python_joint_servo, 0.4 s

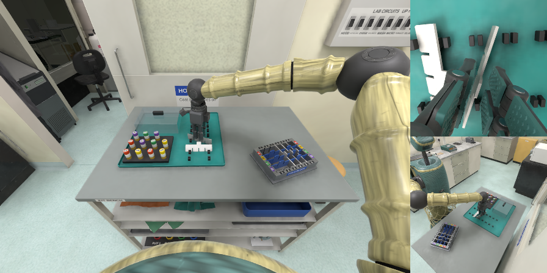R joints 112 11 68 95 111 72 -5, 699 152 53, 0 0 -100, 99 -16 0, 18. Torso joints 559. Head 11 42. Camera 133 15 555, 73 14 -66, 19 -98 0
arm.servo_j([1.947, 0.189, 1.182, 1.650, 1.935, 1.251, -0.086])
arm.gripper.move(0.018)
torso.move(0.559)
head.move(0.187, 0.726)

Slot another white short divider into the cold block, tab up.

arm.servo_j([1.941, 0.187, 1.177, 1.652, 1.927, 1.243, -0.083])
head.move(0.188, 0.726)
